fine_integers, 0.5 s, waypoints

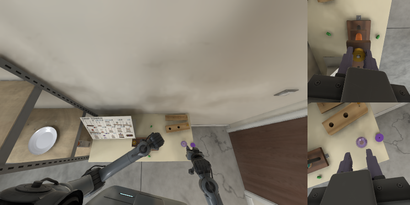R 267 -250 268, 42 0 -91, 0 -100 0, 33. L 260 5 274, -1 1 -100, -100 -1 1, 27. Base. Head 11 66. Camera 218 11 1083, 40 8 -91, 19 -98 0
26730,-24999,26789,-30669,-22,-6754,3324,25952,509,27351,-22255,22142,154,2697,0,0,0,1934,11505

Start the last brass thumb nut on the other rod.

26726,-24995,26792,-30669,-21,-6754,3324,25881,564,26545,-27711,14759,108,43,-3,-19,2,1913,11505
